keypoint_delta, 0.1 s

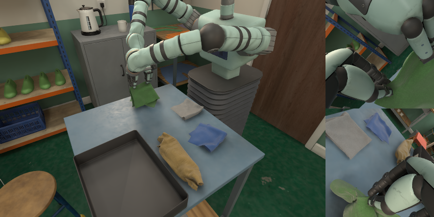R -79 450 821, -3 100 3, 52 4 -85, 0, tips 11 30 104, 18 39 104, 3 39 105. L -148 450 781, -2 100 4, 52 5 -85, 0, tips 12 -31 105, 18 -41 105, 5 -41 105. Base. Camera 576, -1 60 80, 100 1 0

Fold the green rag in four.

R500493502499500501499500501t505528486i498483491m502490494 L500492501498501501498501501t504467483i497520489m500510495 B500500500
